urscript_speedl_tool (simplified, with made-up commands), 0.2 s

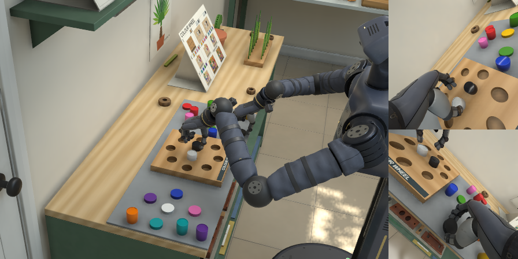R 260 1082 1629, 0 100 0, -99 0 12, 35, tips 15 20 124, 24 70 125, 6 70 126, -10 40 62, -21 40 56. L 68 1018 1443, -1 100 0, 80 1 -60, 49, tips 15 -15 125, 24 -78 125, 6 -78 125, -10 -40 63, -22 -39 58. Base. Camera 1111, 4 55 83, 100 -7 0

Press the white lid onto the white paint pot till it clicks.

right: speedl(in_tool([0.070, 0.071, -0.093, 0.01, 0.01, -0.08]), a=5)
right: rq_move(200)
right: set_thumb([0.000, -0.005, 0.003])
right: set_index([0.000, -0.004, -0.001])
right: set_middle([0.000, 0.000, 0.000])
right: set_ring([0.000, 0.000, -0.008])
right: set_little([0.000, 0.000, 0.000])
left: speedl(in_tool([-0.230, 0.079, -0.012, 0.00, 0.00, 0.00]), a=5)
left: rq_move(125)
left: set_thumb([0.000, 0.000, 0.000])
left: set_index([0.000, 0.000, 0.000])
left: set_middle([0.000, 0.000, 0.000])
left: set_ring([0.000, -0.001, 0.009])
left: set_little([0.000, 0.000, 0.000])
set_base([0.000, 0.000, 0.00])
